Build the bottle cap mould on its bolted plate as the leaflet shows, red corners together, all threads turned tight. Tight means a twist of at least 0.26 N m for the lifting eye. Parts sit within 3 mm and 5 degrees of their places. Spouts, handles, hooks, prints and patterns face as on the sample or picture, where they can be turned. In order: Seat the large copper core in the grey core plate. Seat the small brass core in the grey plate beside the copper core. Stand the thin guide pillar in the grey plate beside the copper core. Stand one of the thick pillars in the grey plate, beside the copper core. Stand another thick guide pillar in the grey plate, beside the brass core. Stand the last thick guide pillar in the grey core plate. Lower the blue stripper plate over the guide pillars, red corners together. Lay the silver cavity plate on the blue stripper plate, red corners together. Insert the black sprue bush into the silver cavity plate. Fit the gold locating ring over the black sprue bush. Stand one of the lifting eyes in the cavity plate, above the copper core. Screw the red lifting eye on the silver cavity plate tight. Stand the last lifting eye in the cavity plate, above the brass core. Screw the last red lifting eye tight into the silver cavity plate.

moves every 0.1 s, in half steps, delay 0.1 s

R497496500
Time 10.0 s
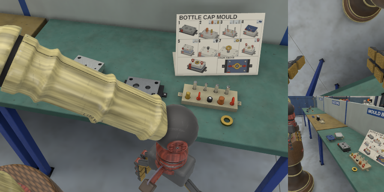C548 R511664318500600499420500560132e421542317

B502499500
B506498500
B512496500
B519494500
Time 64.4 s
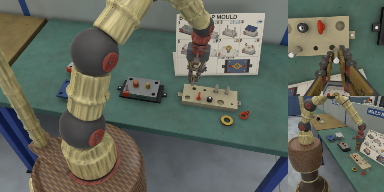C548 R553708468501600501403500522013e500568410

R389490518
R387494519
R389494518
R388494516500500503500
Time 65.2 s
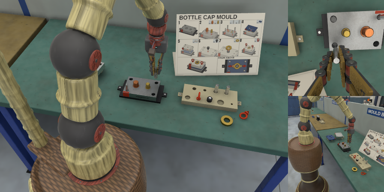C548 R511704476501600500402501522013e477559410

R392500515
R399506515
R428518511
R461528504
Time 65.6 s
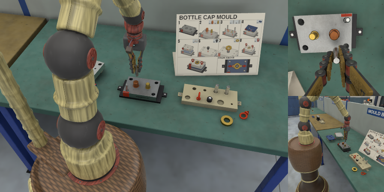C548 R486705481501600500402501522013e467558412

R487520500
R498506497
Re505496521
Re502496523
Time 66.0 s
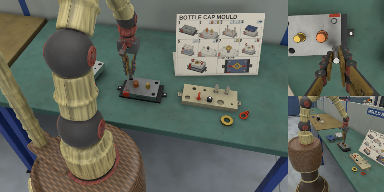C548 R481709482500600500402500522013e466560414

hold
hold
R502504499
R504512499
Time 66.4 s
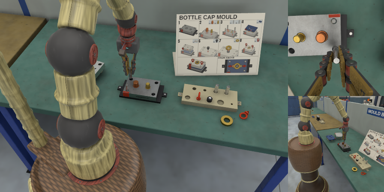C548 R481709482500600500402500522013e466559416

R503516498
R502516499
R499520496
R498526494
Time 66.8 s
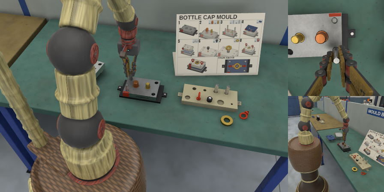C548 R481712482500600500402500522013e467561418

R498530494
R499532496
R499530496
R498534494
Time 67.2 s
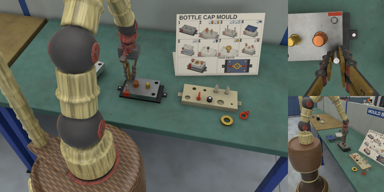C548 R481718482500600500402500522013e467564421

R498536494
R498534494
R499520496
R499508496
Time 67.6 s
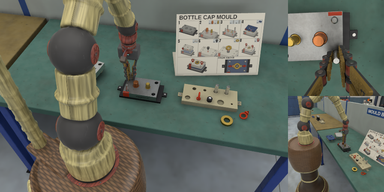C548 R481718482500600501402500522013e467565422

R500504497
hold
hold
R499504496500500500515
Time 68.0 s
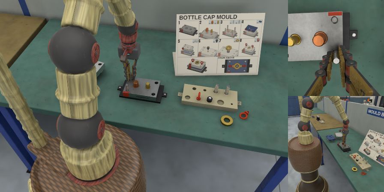C548 R481718482500600500402500522013e467564422

hold
hold
hold
hold
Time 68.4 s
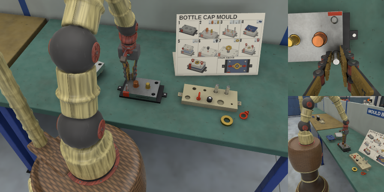C548 R481718482500600499402500522019e467565422

hold
R500492497
R500474497
R502448499
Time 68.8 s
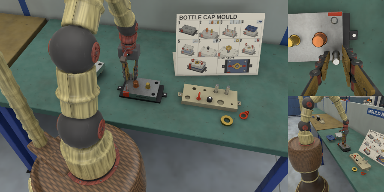C548 R481718482500600500402500522028e467564422

R505424496
R517416492
R549432489
R582456484
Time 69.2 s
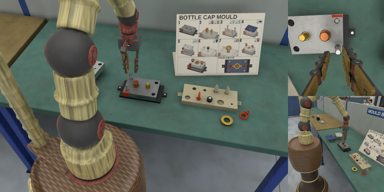C548 R484703481500600500402500522028e466558413

R606480481
R615492480
R617500476
R617500473
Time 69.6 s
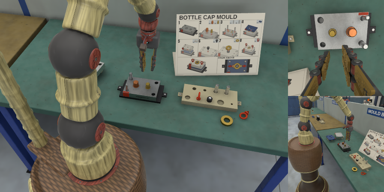C548 R502700478499600500402499522028e474556410

R617500473
R617500476
R618500477
R618502477
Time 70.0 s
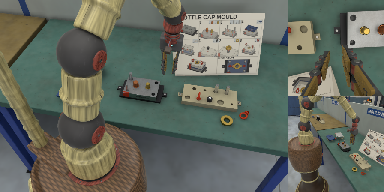C548 R529700473499600500403499522028e485559409

R617502476
R617502476
R617500476
R617500476
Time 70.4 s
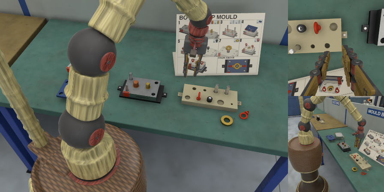C548 R553701468499600499402499522028e497563409

R615504477
R608510477
R586528481
R558546487
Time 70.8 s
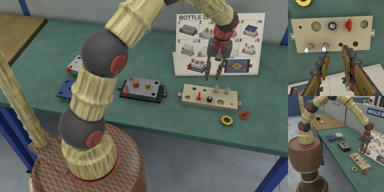C548 R576703463499600499403499522028e510570409

R525560494
R506558498
R497552500
R497540500
